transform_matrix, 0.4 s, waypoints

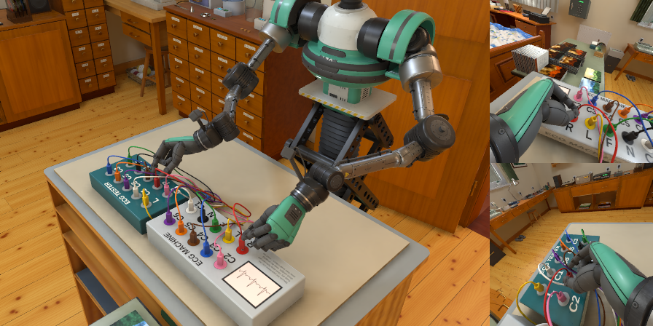R 691 -116 929, 75 3 -66, 2 -100 -2, 8, tips 15 30 125, 16 64 125, 6 43 74, -10 40 66, -22 39 60. L 708 236 937, 40 -62 -67, -85 -53 -2, 0, tips 16 -39 124, 17 -48 125, 7 -43 72, -10 -40 64, -22 -40 58. Camera 1235 737 1613, -60 -58 -55, -70 71 2
right matrix: 0.660 0.025 0.751 0.691 0.003 -1.000 0.030 -0.116 0.751 -0.018 -0.660 0.929; gripper: 0.008; thumb: 0.015 0.030 0.125; index: 0.016 0.064 0.125; middle: 0.006 0.043 0.074; ring: -0.010 0.040 0.066; little: -0.022 0.039 0.060
left matrix: 0.343 -0.848 0.405 0.708 -0.579 -0.530 -0.620 0.236 0.740 -0.022 -0.672 0.937; gripper: 0.000; thumb: 0.016 -0.039 0.124; index: 0.017 -0.048 0.125; middle: 0.007 -0.043 0.072; ring: -0.010 -0.040 0.064; little: -0.022 -0.040 0.058

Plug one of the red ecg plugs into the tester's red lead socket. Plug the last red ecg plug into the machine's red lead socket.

right matrix: 0.660 0.024 0.750 0.692 0.003 -1.000 0.030 -0.116 0.751 -0.018 -0.660 0.928; index: 0.015 0.064 0.125; ring: -0.010 0.041 0.065; little: -0.021 0.039 0.059
left matrix: 0.347 -0.848 0.401 0.705 -0.580 -0.530 -0.618 0.236 0.737 -0.018 -0.676 0.911; thumb: 0.016 -0.050 0.121; index: 0.019 -0.037 0.120; middle: 0.007 -0.043 0.067; ring: -0.010 -0.041 0.059; little: -0.021 -0.040 0.054
